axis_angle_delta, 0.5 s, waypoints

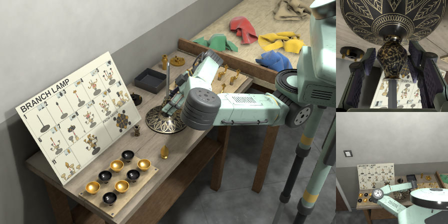R 657 -91 67, 59 19 -79, -32 95 -1, 54. Base. Camera 404 1016 981, 17 -75 -64, -97 -24 2

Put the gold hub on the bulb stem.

position: -2.0 -0.8 2.5; rotation: -0.73 -0.68 0.02 0.1
base: 0.0 0.0 0.0
